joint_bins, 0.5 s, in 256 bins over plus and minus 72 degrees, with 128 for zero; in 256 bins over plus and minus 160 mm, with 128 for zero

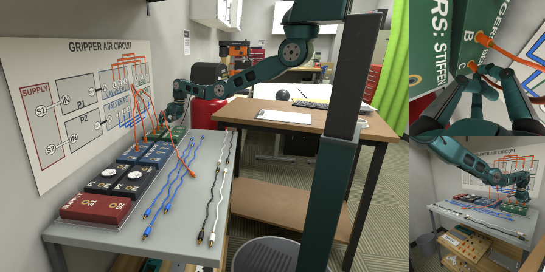R joints 2 55 41 5 -92 -11, 753 17 931, 69 17 -70, 70 7 71, 18, tips 0 30 107, 9 5 150, -10 6 150. Torso joints 685. Base. Camera -162 966 1350, 52 -78 -36, -83 -56 0

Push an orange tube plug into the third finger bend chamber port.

128 128 129 128 127 128 5 128 128 128 136 132 130 120 133 131 128 128 128 128
